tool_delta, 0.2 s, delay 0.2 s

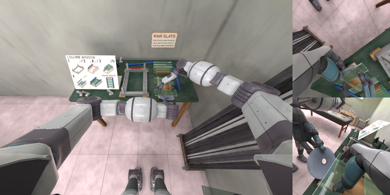R 177 678 565, 0 98 -20, -99 -2 -11, 91, tips 21 -2 153, 34 111 155, 9 108 152. L 161 660 449, 15 23 96, -4 -97 23, 0, tips 21 -46 153, 34 -65 154, 7 -66 153. Base. Head 0 54. Camera 727, 0 81 58, 100 0 0

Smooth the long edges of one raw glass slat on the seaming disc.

R500496527498503500485t500509501i500500500m499503502 L396495520499501500500t502471488i497513495m501514493 B500500500
